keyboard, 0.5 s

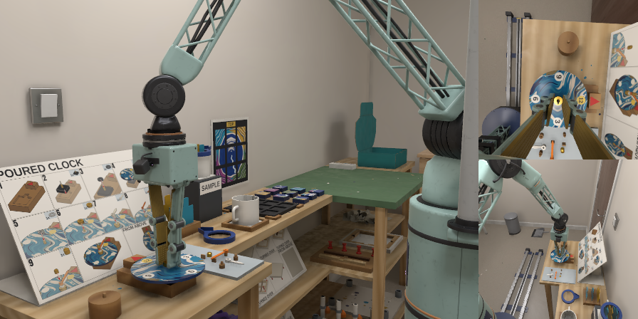R -158 337 933, 0 100 0, -79 0 61, 22. Camera 1212, 0 14 99, 100 1 0

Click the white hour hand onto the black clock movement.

> r3 z13
